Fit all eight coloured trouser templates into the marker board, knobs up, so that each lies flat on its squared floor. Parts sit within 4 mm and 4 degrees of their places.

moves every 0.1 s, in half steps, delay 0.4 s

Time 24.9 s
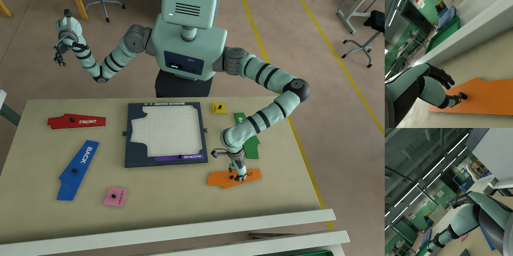C561 R415631391580490441441496419081t513490603i518589604m503589605e404711441 L573704306500600499441500581024t513479605i520442606m505442605e615630366

L502498502
L500500502
hold
hold
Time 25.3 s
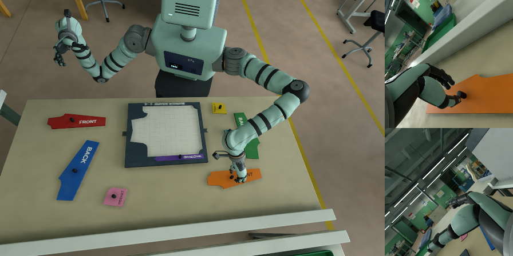C561 R414631391580490441441496419081t513490603i518589604m503589605e404710441 L573705306500600500442500581024t513479605i520442606m505442605e615631366

hold
L500510502
L498524502
L500528500
L502524500t500496500i500504500m500503500
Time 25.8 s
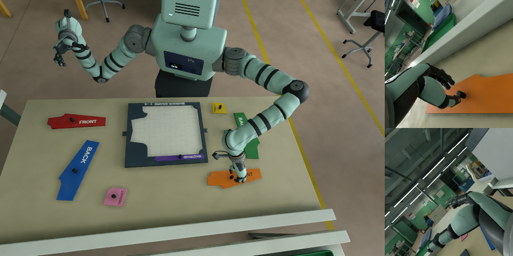C561 R415631391580490441441496419081t513490603i518589604m503589605e404711441 L573705306500600500442500581024t513479605i520442606m505442605e615631366

L500512502t500494500i500506500m500505500
L500504504i500506500m500505500
Lt500494500i500506500m500505500
L502498502t500495500i500506500m500505500
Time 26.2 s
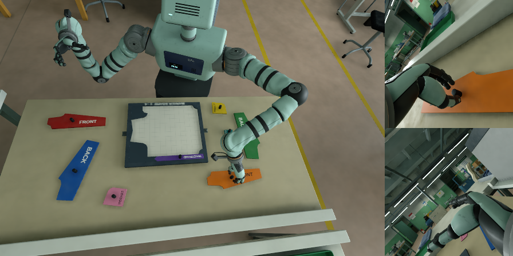C561 R414631391580490441441496419081t513490603i518589604m503589605e404711441 L573710306500600500442500581024t513479605i520442606m505442605e614633364

Lt500495500i500506500m500505500
Lt500499500i500507500m500506500
Lt500495498i500503499m500502499
Lt501489496i499505497m500504497
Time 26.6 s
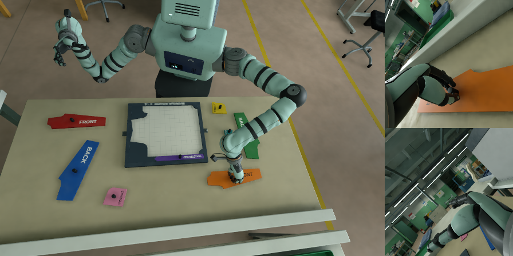C561 R415631391580490441441496419081t513490603i518589604m503589605e404710441 L573712306500600500442500581011t513472605i520449606m505448605e614634364

Lt501482493i498505496m500505496
L500498502i498506497m499506497
Lt501489497i499505499m499505498
hold
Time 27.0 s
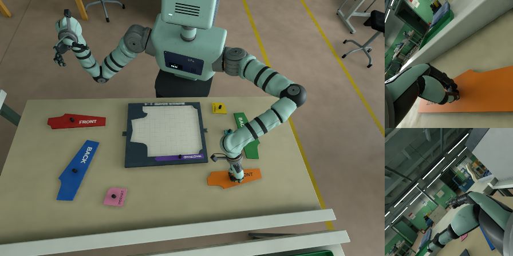C561 R414631391580490441441496419081t513490603i518589604m503589605e404711441 L573712306500600500442500581007t513472605i521453606m505451606e614634364

L502494500i499505498
L502492500
L500488502
L500482504
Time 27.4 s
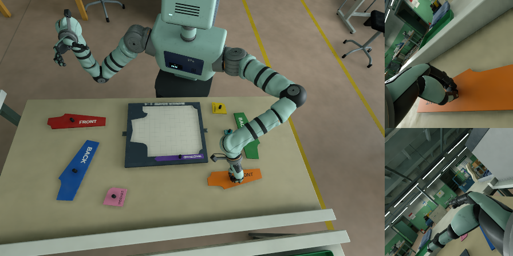C561 R414631391580490441441496419081t513490603i518589604m503589605e404710441 L573712306500600500442500581006t513469604i520452606m505450605e614634364

L502474502
L502466502
L500462502t501489496i498506498m500507497
L500462502t501487495m500508496
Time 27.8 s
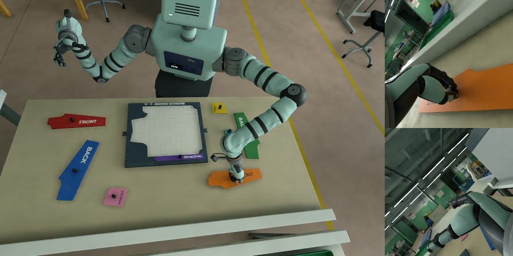C561 R415631391580490441441496419081t513490603i518589604m503589605e404711441 L573710306500600500442500581006t513469605i520453605m505450605e614633364

L500474502t501486495i498507498
hold
hold
Li499507497m500508496
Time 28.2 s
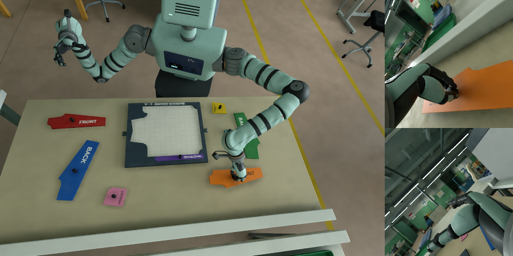C561 R415631391580490441441496419081t513490603i518589604m503589605e404710441 L573704306500600500442500581005t513469605i520453605m505450605e615631366

L500494502
L496478504498488500500t500488496
L488462507498474500500t500489496i499505498m500507497
L471466515500460498500
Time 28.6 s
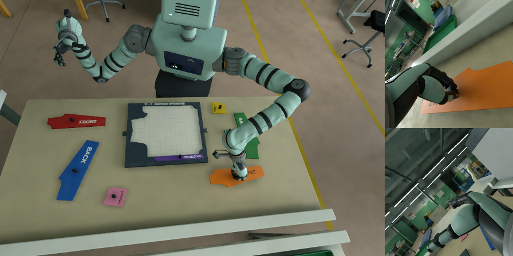C561 R415631391580490441441496419081t513490603i518589604m503589605e404711441 L573702306500600500442500581005t513469604i520453606m505450605e615630366

L457476520502448498500t501489496
L451482522502442498500t501490496
L449486522500440498500
L451490524500440498500t501490497i498504499
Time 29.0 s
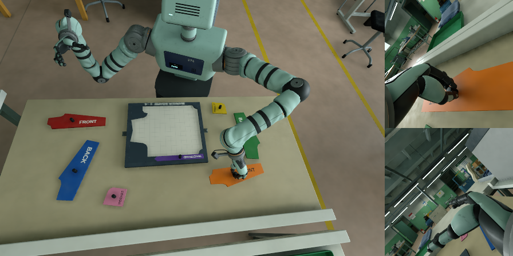C561 R415631391580490441441496420081t513490603i518589604m503589605e404710441 L570697307500600500428500569005t513469604i520453605m505450605e610627364

L455494524502440498500
L459496524502440498500
L459496522502442500500
L459496522502442500500
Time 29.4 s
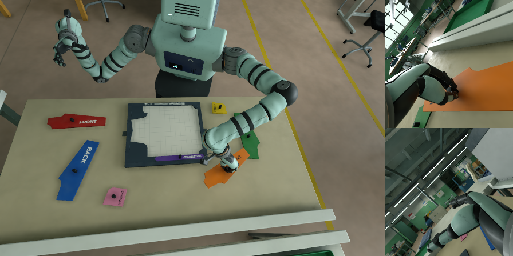C561 R414632391580490441441497420081t513490603i518589604m503589605e404710441 L560695311501600500407501536005t513470604i520453605m505450605e599625359

L461496522502442500500
L463498522500442500500
L465498524500442500500
L465498524502442500500
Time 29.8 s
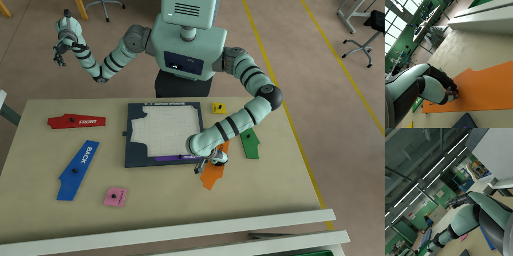C561 R414631391580490441441497420081t513490603i518589604m503589605e404710441 L549694317501600502401502485006t513470604i520453606m505450605e582627353

L465500524502442500500
L465500524502440500500
L465500524502440502500
L465500524502442502500
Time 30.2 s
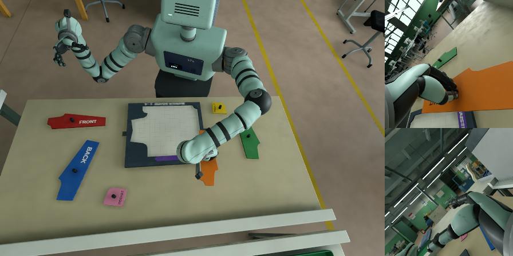C561 R414631391580490441441496420081t513490603i518589604m503589605e404710441 L540694322501600503417502444006t513470604i520453606m505450605e575632351

L465500526502442502500
L465500526502442502500
L465498528500442502500
L463500530500440504500
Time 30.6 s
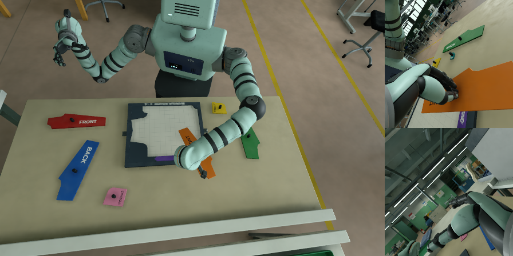C561 R414632391580490441441497419081t513490603i518589604m503589605e404710441 L533695326499600504446503416006t513470604i520453606m505450605e574637349

L461500530500440504500
L458500532500440504500
L458502534500442504500
L462510532500444504500
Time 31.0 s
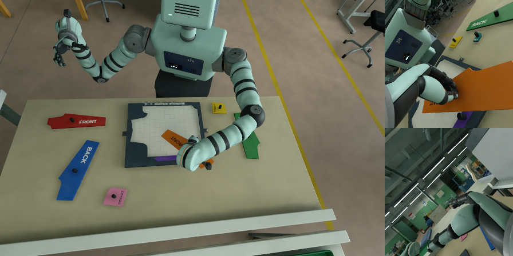C561 R414631391580490441441496419081t513490603i518589604m503589605e404710441 L524695332497600504488503401006t513470605i520453606m505450605e578648348

L469520527500450504500e521556511
L481532517500466504500
L496536506500484504500
L502522502
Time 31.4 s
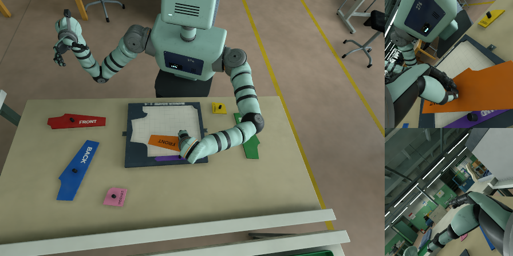C561 R414631391580490441441496419081t513490603i518589604m503589605e404710441 L513697339494600501537504407006t513470605i520453606m505450605e585665350

hold
hold
Lt500490497
L502498502
